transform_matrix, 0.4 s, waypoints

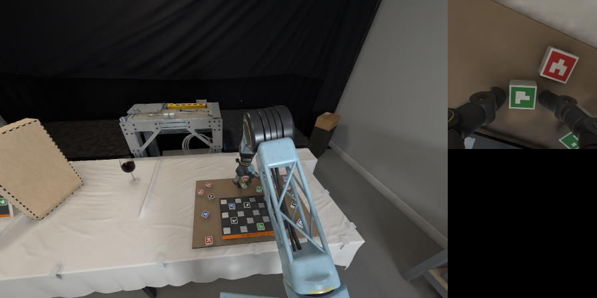R 767 138 781, -1 0 -100, 49 -87 0, 39, tips 0 -32 176, 30 125 157, 0 30 178, -30 125 157. Base. Head 5 35. Camera 28 210 1583, 81 6 -58, 8 -100 0
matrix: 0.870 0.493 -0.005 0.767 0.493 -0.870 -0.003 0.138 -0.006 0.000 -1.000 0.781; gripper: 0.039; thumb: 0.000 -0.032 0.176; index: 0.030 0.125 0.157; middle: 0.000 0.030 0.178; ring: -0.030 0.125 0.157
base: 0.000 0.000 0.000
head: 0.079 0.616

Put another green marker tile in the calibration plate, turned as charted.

matrix: 0.870 0.494 -0.004 0.767 0.494 -0.870 -0.003 0.138 -0.005 0.001 -1.000 0.778; gripper: 0.015; thumb: 0.000 -0.025 0.175; index: 0.030 0.124 0.157; middle: 0.000 0.021 0.176; ring: -0.030 0.124 0.158
